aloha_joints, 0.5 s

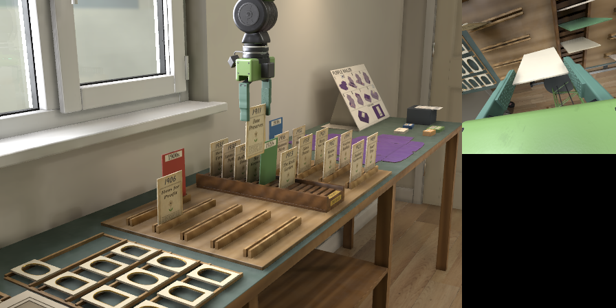R joints 3 40 123 0 16 11, 715 -37 262, 0 0 -100, -25 -97 0, 89. Torso joints 816. Camera 326 1229 489, 33 -91 -24, -94 -34 -2
[0.057, 0.703, 2.154, 0.008, 0.282, 0.187, 0.86, 0.816]

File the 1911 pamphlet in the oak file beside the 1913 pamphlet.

[0.219, 0.647, 2.253, 0.000, 0.243, 0.032, 0.84, 0.816]
